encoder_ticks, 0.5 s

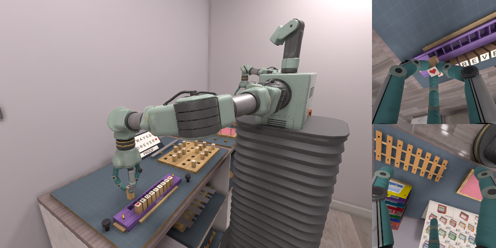R joints 113 64 -107 48 -128 123 31, 471 -641 280, 0 0 -100, 0 100 0, 142, tips 0 -82 147, 71 41 147, -71 41 147. L joints 101 88 -111 90 -121 96 -105, 358 609 115, -1 4 -100, 19 -98 -4, 16, tips 0 14 146, 16 -9 146, -14 -8 146. Torso joints 382. Base. Camera -131 872 492, 62 -73 -28, -77 -64 -2
3333,2779,831,2598,593,3448,2395,142,0,-82,147,71,41,147,-71,41,147,3196,3050,781,3075,675,3137,849,16,0,14,146,16,-9,146,-14,-8,146,382,0,0,2048

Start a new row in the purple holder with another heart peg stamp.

3333,2780,831,2600,592,3448,2396,142,0,-82,147,71,41,147,-71,41,147,3160,3045,766,3057,700,3070,829,2,0,10,143,7,-5,142,-6,-6,143,382,0,0,2048
